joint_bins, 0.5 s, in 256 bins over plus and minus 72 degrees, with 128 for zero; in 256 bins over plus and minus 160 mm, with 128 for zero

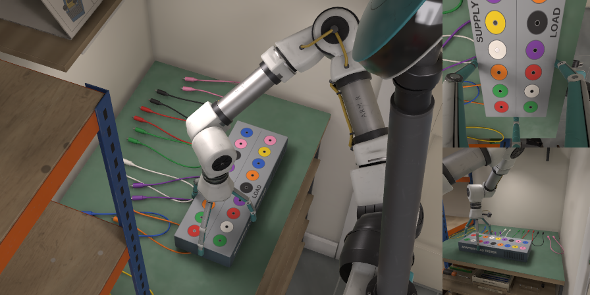R joints -34 136 28 117 -68 56 79, 454 -216 43, 0 0 -100, -86 51 0, 173, tips 0 -95 199, 79 46 200, -80 46 200. Torso joints 243. Base. Camera 89 587 1486, 24 -56 -79, -92 -39 -1

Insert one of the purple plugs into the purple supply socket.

129 126 128 128 129 129 127 224 128 149 129 100 110 126 155 112 126 128 128 128 128
